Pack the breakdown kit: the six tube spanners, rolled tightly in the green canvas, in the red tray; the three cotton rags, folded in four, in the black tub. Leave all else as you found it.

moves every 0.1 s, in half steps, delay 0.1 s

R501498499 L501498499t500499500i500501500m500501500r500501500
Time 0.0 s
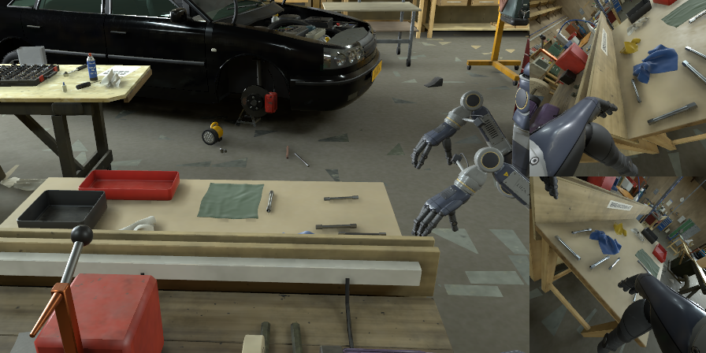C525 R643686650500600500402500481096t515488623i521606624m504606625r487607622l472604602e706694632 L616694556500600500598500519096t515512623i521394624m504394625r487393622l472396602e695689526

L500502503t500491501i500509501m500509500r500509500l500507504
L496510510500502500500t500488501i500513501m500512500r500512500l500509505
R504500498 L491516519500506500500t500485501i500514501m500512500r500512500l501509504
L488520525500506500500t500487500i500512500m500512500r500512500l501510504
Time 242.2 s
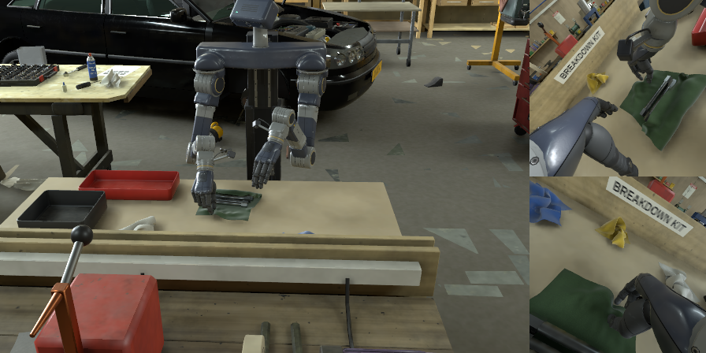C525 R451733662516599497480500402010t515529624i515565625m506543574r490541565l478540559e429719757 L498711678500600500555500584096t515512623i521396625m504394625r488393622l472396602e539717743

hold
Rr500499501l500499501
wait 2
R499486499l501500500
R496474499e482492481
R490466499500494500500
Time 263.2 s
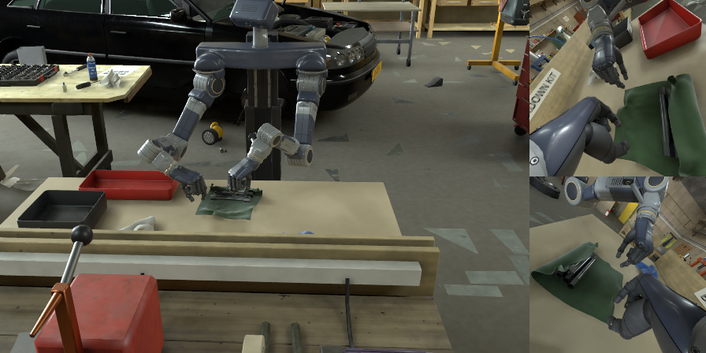C525 R438724666519598497596481480014t515526624i516567625m506544574r490540566l479539560e408704741 L476720665500600500594500533015t515475624i515433625m506456574r490460567l479460560e535708726

R512500492502500510500 L509508478500534500500
R511500494502500510500 L508508480500534500500
R511500494502500510500 L506508479500532500500
R511500494502500510500 L506508479499532501500
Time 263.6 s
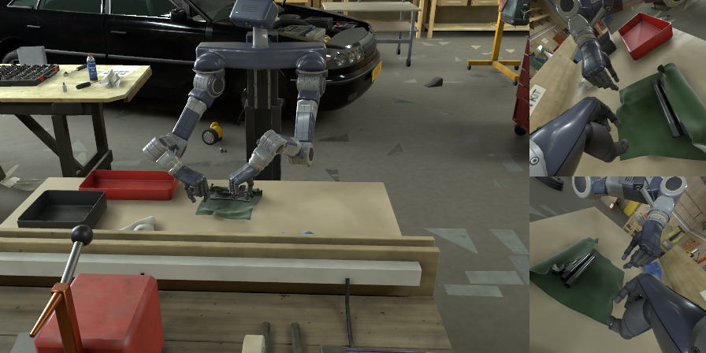C525 R440725664511599498597489480014t515526624i516567625m506544574r490540566l479539560e408702738 L478722660500600500600500508014t515474624i515433625m506456574r490460567l478461560e535702719

R510502495502500510500 L506510481499534501500
R511504497502500510500 L506514484500528500500
R512508492500500508500 L505518483500522500500
R511510494502500507500 L504518487500516500500
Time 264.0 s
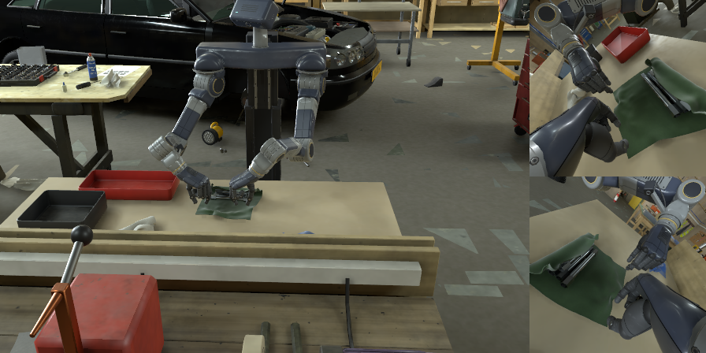C525 R442726663503600500598497480014t515526624i516567625m506544574r490540566l479539560e408701736 L479725655500600501599500485014t515474624i515433625m506456574r490460567l478461560e534696713

R508512497500500506500 L501518493500508500500
R504508498 L501512499
hold
hold
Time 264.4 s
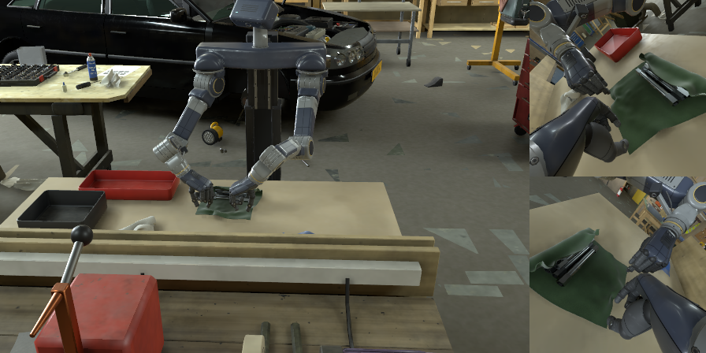C525 R443728662500600500598500480014t515526624i516567625m506544574r490540566l479539560e409701735 L479728653500600501598500480014t515474624i515433625m506456574r490460567l478461560e534695712

R499508507501502501500 L509510502497500500500
R496518510 L511520502
R498522509 L510524504
R500522506499500501500 L506522503
